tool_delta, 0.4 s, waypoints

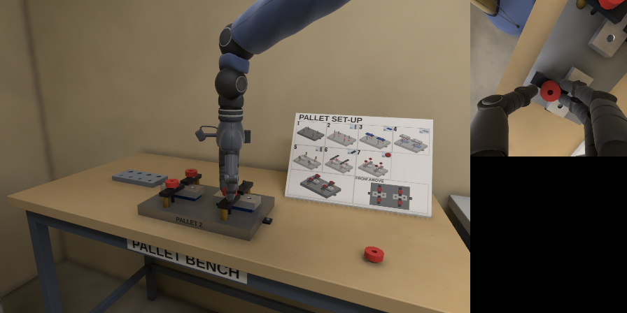R -10 274 697, 0 100 0, -7 0 100, 39, tips 0 -31 176, 15 30 178, -15 30 178. Base. Camera 1239, 0 26 97, 100 -1 0

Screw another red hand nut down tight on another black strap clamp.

R498501499500500412501t500501500i500500500m500500500 B500500500
